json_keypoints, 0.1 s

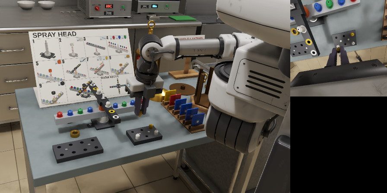R 592 -117 116, 10 -3 -100, -36 -93 -1, 13. Base. Camera 76 507 590, 56 -69 -46, -75 -66 9
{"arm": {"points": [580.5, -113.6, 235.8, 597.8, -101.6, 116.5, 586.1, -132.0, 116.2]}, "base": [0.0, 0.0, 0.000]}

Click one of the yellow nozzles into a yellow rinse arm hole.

{"arm": {"points": [605.3, -79.2, 262.2, 630.0, -76.9, 144.3, 622.8, -95.5, 144.1]}}
